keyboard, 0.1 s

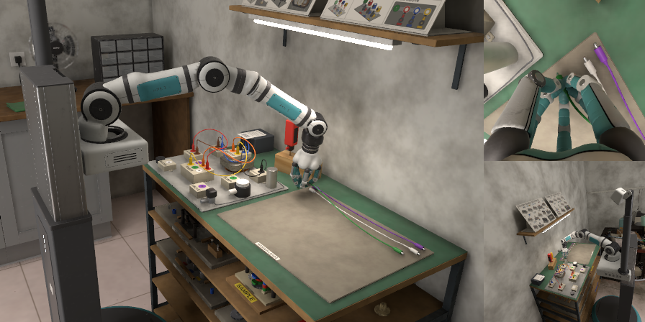R 244 766 1644, -10 98 16, 52 18 -83, 3, tips 0 -11 141, 10 -7 147, 8 5 144, -5 7 144, -10 -4 146. Base. Camera 817, 1 38 92, 100 -2 0

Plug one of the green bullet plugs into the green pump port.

> a1 r3 z31
